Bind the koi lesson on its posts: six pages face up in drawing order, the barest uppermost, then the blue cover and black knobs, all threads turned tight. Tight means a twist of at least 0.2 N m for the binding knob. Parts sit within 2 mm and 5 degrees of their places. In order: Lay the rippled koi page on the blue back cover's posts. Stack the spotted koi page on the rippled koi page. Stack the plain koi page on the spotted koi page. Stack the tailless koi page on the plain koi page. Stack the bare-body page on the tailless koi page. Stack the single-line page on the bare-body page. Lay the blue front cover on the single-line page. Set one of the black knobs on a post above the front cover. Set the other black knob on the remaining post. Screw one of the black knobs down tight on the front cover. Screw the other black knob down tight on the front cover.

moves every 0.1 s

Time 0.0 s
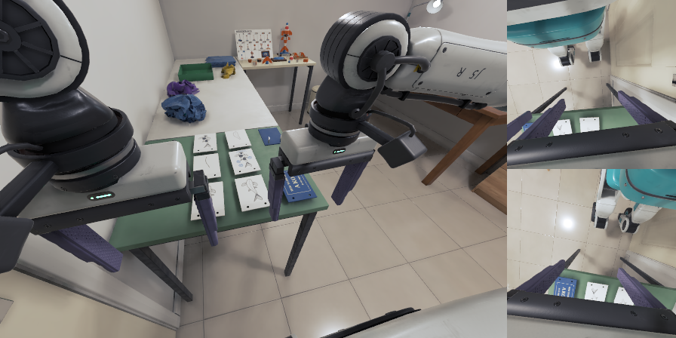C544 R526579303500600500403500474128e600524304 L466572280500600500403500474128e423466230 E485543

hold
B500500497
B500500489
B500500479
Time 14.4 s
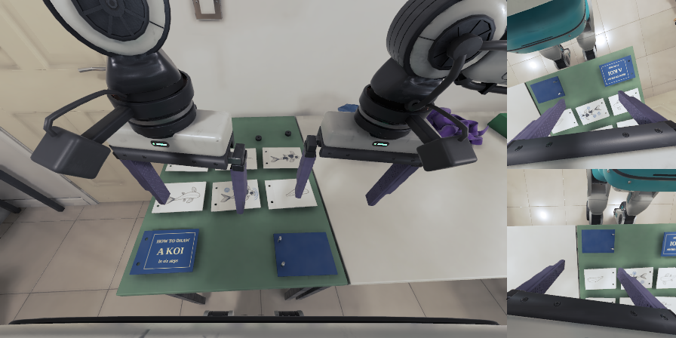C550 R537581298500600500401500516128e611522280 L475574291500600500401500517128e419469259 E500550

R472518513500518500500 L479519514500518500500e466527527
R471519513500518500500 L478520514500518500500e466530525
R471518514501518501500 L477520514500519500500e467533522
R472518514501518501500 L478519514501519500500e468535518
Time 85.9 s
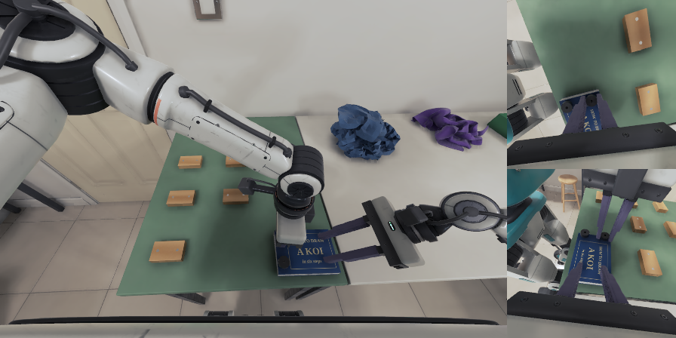C550 R542620284432574499499500600044e636541234 L516620291500600500521500598026e450519301 E500550

L501500500500555500500e497507502
L501500500500555499500
L501500499500555499500e498504501
L501500499500555500500
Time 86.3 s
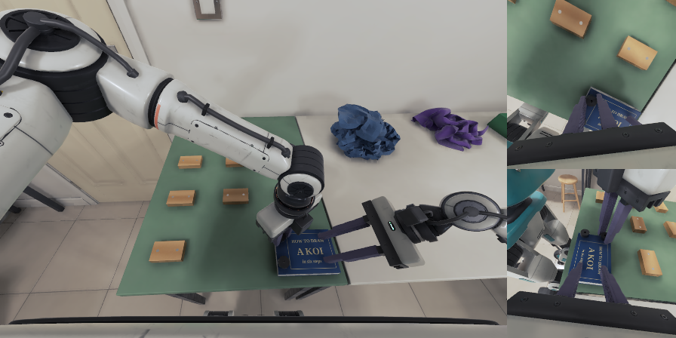C550 R542620284432574499499500600044e636541234 L516620291500600500587500550026e449522302 E500550

L501500499500554500500
L501501499500554499500e497505501
L501501499500555499500
L501501499500555499500
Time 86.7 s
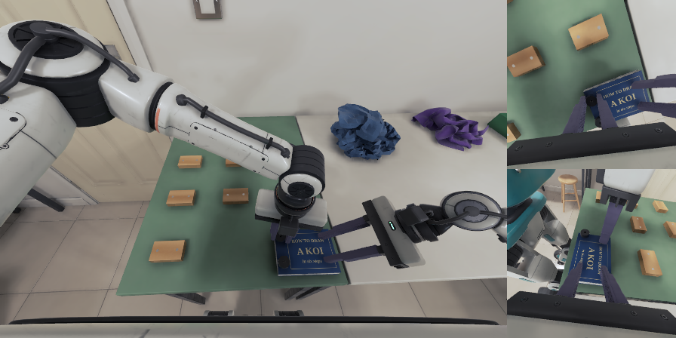C550 R542620284432573499499500600044e636541234 L516620292500600500595500470026e448524302 E500550

L500501499500555499500e498504501
L500501499500555500500
L500501499500553500512
L500501500499541500500e497504501
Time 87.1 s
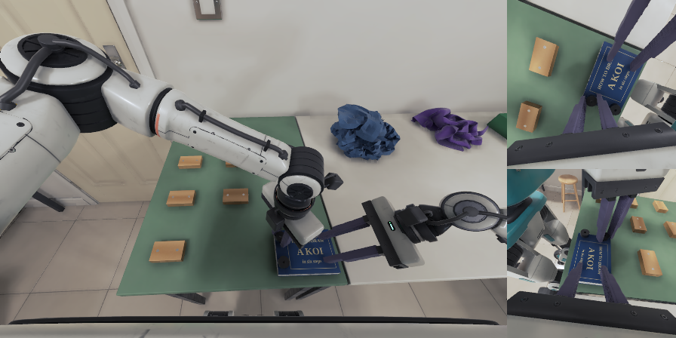C550 R542620284432574499499500600044e636542235 L516621291500600500545500410026e447527303 E500550

L500501500499526500500
L500500500500504500500
L500500501500483500500
L500500501500465500500e502496499
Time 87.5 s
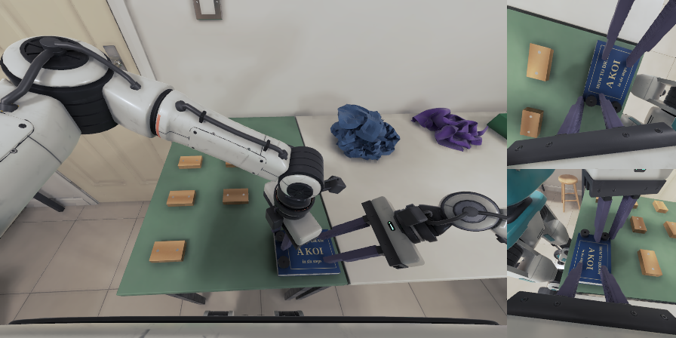C550 R542620284432574499499500600044e636542235 L516621291500600499549499413038e447527303 E500550

L500500500500452500500
L500500500500446500500e502495499
L500500500500445500500
L500500500500445500500e502495499
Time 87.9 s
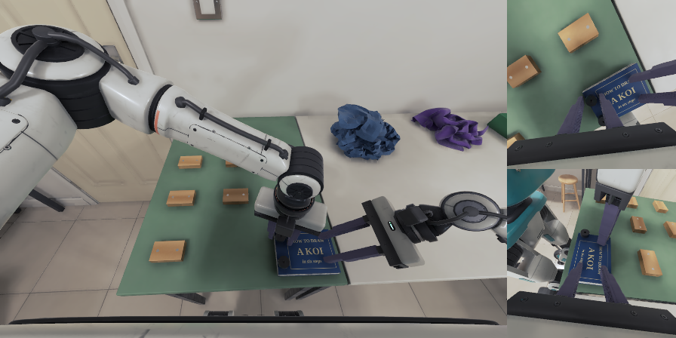C550 R542620284432574499499500600044e636542235 L516620291501600500597500476038e447525303 E500550

L500500500499445500500
L500500500499445500500e504494498
L500501501500446500500
L500500500500446501500
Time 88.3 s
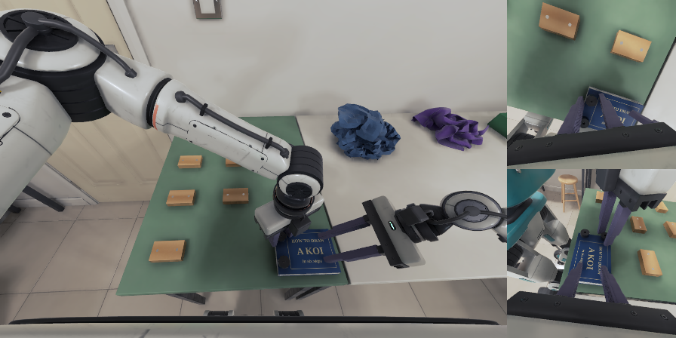C550 R542620284432573499499500600044e636541234 L516620291501600500583500556038e448522302 E500550

L500500500499445500500e505494498
L501500500500445500500
L500500500500446500500
L500500500499446500500e503493498
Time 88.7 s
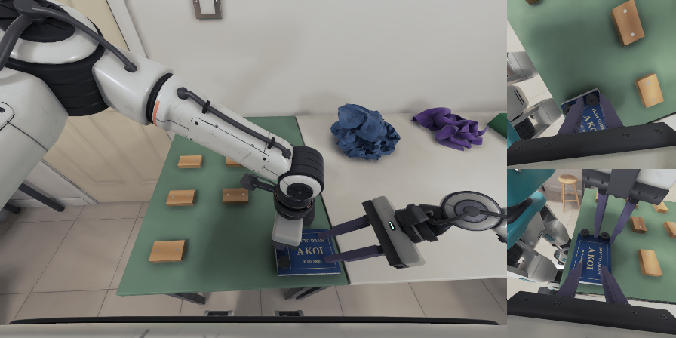C550 R542620284432573499499500600044e636541234 L516620291501600500514500599038e449520301 E500550

L500500501499445500500
L500500501500445501500
L500501500500445501500e505492497
L500501500500445500500
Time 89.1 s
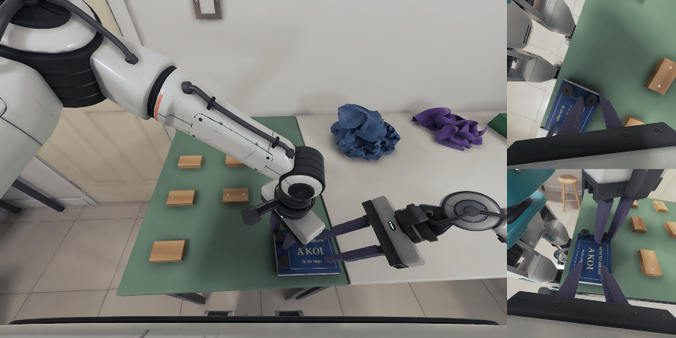C550 R542620284432573499499500600044e636541235 L516620291500600500436500577038e452516300 E500550

L500500500499446500500e505489496
L500500500499446500500
L500500500500445500500
L500500500500445500500e506489495
